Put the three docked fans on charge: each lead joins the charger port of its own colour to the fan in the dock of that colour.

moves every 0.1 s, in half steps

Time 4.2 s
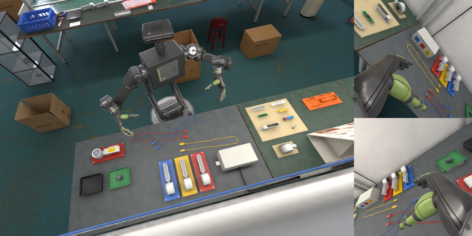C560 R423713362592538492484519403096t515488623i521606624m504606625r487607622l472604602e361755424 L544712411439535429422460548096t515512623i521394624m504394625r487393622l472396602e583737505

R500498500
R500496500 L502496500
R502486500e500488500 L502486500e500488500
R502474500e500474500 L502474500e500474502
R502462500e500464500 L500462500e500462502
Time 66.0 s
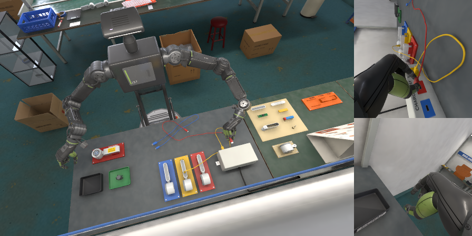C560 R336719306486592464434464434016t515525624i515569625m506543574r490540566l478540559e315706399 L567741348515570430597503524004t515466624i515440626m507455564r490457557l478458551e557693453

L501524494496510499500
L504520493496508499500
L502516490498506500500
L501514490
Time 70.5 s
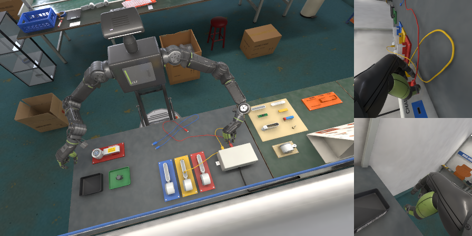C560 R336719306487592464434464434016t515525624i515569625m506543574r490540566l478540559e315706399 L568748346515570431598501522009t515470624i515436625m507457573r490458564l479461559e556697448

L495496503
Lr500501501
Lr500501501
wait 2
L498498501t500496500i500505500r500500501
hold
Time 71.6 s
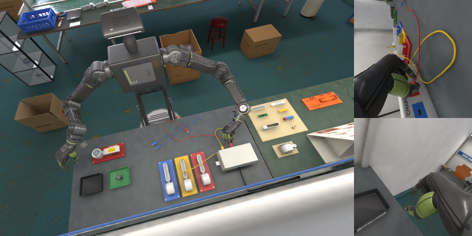C560 R336719306487592464434464434016t515525624i515569625m506543574r490540566l478540559e315706399 L567748346515570431598501522000t515464624i516443625m506456574r490460566l479461559e556697448

L502496500t501491497i502510497m500500499r500500499l500499499
L503496497t499503501i499497501m500500501r500500501l500500501
L503496495t500497499i500503499m500500499r500500499l500499500
L504496493t500492497i501507497m500500497r500500497l500500498
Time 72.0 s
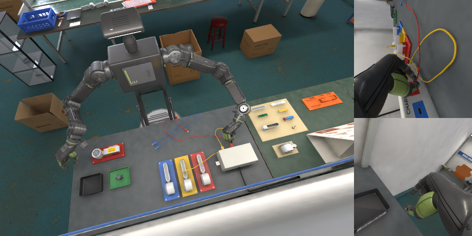C560 R336719306487592464434464434016t515525624i515569625m506543574r490540566l478540559e315706399 L568747345515570431598501522000t516462624i516445625m506456574r490460566l479461559e555697447

L503496495l501500497
L504494493t500496499i501504499m500500497r500500497l501500497
L504494493m500500497r500500497l501499498
Lt499495499m500500497l500500498
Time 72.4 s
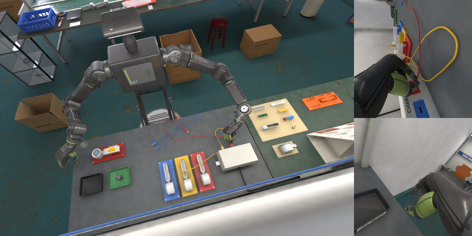C560 R336719306487592464434464434016t515525624i515569625m506543574r490540566l478540559e315706399 L568747344515571431598501521000t517461623i517446625m506456570r490460562l479460556e555697446

Lt499496499m500500497r500500497l500500498
Lt498501501i499500500r500499498l500499498
Lm501500500r500499500l500499500
Lm500500502r500500502l500500502
Lt499501500m500500504r500500504l500501503
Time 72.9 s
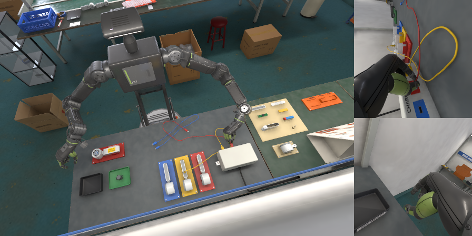C560 R336719306487592464434464434016t515525624i515569625m506543574r490540566l478540559e315706399 L568747344515571431598501521000t516461624i516445625m507456568r490459560l479460554e555697446

L502496490l500501503
L503494486m500500503r500500502
L505492481r500500502l501500502
L507492479
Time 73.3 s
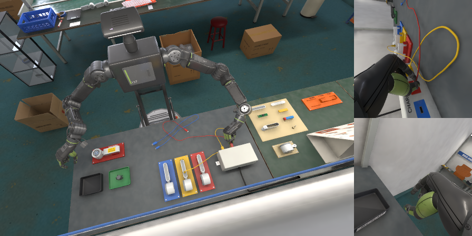C560 R336719307487592463434464434016t515525624i515569625m506543574r490540566l478540559e315706399 L568746344514571431598501521000t517462624i517446625m506456572r490459564l479461558e555697445

hold
L507494481
L507496481
hold
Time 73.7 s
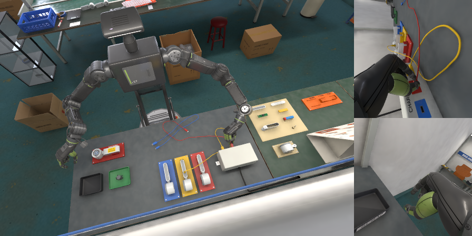C560 R336719307487592463434464434016t515525624i515569625m506543574r490540566l478540559e315706399 L568746344514571431598501521000t517462624i517446625m506456572r490459565l479460558e555697444

hold
L506498483
L507498479
L508498477
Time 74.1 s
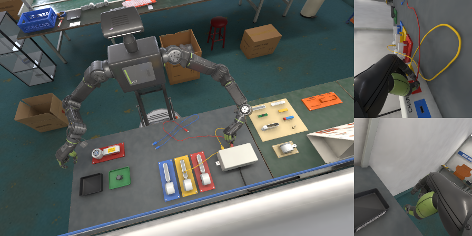C560 R336719307487592463434464434016t515525624i515569625m506543574r490540566l478540559e315706399 L568746343514571431598501521000t517461624i517446625m506456572r490459565l479460558e555698443

L508494477
hold
hold
L505494487t497502501i499498501m500500501
